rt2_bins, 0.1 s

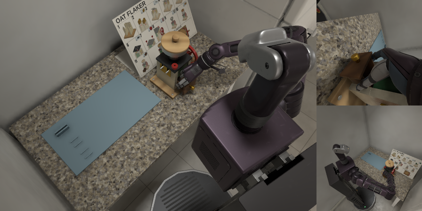R 447 -163 67, 44 12 -89, -26 97 0, 79, tips 13 -6 105, 19 86 105, 6 85 106, -8 34 53, -18 34 47. Base. Camera -59 289 1001, 42 -26 -87, -52 -85 0

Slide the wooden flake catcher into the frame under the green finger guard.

0 122 127 135 128 127 127 61 128 135 129 128 124 129 128 124 128 128 128 126 128 128 127 128 128 128
